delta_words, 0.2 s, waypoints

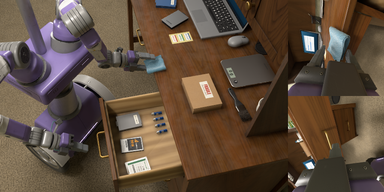R -250 1231 617, 81 58 7, -58 81 -5, 0. L 29 1142 1028, 92 34 22, -33 94 -8, 66. Camera 1300, 0 81 59, 100 0 0

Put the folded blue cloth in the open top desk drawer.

L left 1 up 4 tipaway 0 close 28
